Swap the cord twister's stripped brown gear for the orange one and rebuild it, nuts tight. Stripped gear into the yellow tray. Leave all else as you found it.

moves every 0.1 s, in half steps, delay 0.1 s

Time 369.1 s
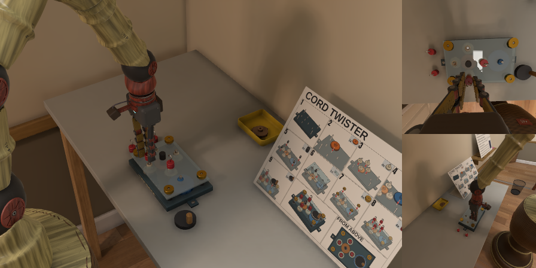C539 R462739512500600500554500416019e432585456

hold
hold
R500500498
R500504498
R500506498
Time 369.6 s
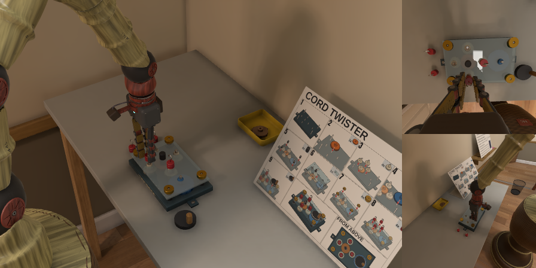C539 R462740512500600500554500416019e432586456

R500504498
R499506496
R499506496
R500504498
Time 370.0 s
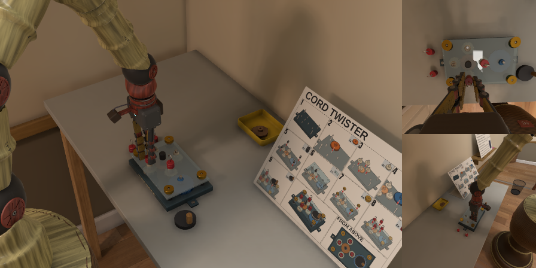C539 R462742512500600500554500416019e433587457

hold
hold
hold
R499500496
R499506496
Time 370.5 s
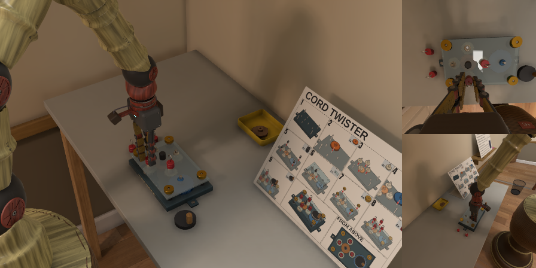C539 R462743512500600500554500416019e433587458

R500510498
R500514498
R500518498
R500522498
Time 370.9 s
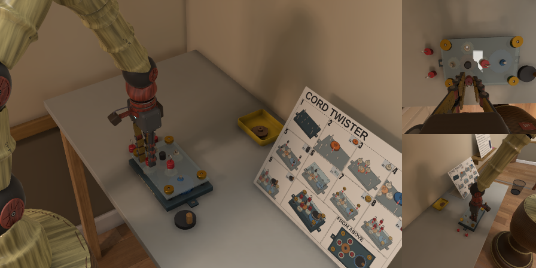C539 R462743512500600500554500416019e433588459

hold
hold
hold
R499504496
